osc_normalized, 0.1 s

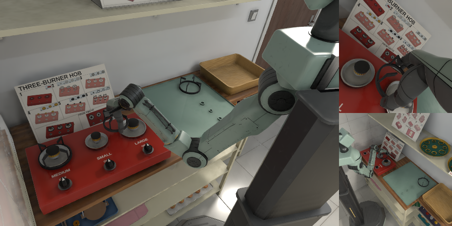R 425 459 153, 2 -1 -100, 93 36 2, 108, tips 26 0 148, 29 128 148, 6 127 150, -18 144 139. Base. Camera -385 467 909, 72 -23 -65, -22 -97 9

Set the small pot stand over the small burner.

[-0.055, 0.105, 0.001, 0.003, -0.005, 0.019, -0.62, 0.000, 0.000, 0.000, 0.000, 0.000, 0.000, 0.000, 0.000, 0.000, 0.000, 0.000, 0.000, 0.000, 0.000, 0.000]
